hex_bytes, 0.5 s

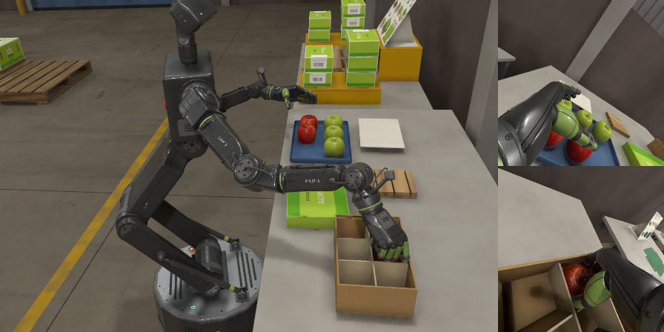R 303 785 869, -1 100 2, 60 2 -80, 45, tips 17 6 125, 14 85 125, 7 45 63, -10 43 56, -22 42 51. L 172 698 1702, 41 22 -88, -91 18 -38, 96, tips 15 12 123, 21 -106 124, 4 -106 125, -13 -107 122, -28 -104 102. Base. Camera 1693, -3 50 87, 100 5 0

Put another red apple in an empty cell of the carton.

8157F156780080080086A7F980F8017FD8378017FF7FD8398027F081C7F880B810801800806800800800000800800800800800800800800800800800800800800800800800800
